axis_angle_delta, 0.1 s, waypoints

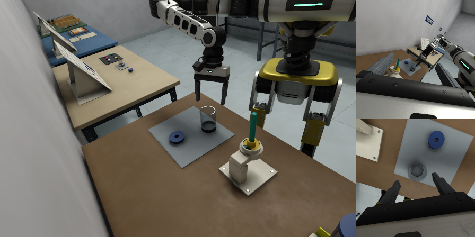R 334 -231 129, 25 -1 -97, 10 -99 4, 84. L 380 196 385, 14 -99 -7, -98 -14 13, 110. Base. Camera 892 49 545, -62 -49 -61, -52 84 -15

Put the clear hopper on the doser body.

right position: -0.2 -0.3 -0.3; rotation: -0.12 0.34 0.93 0.9
left position: 0.0 0.1 0.0
base: 0.0 0.0 0.0
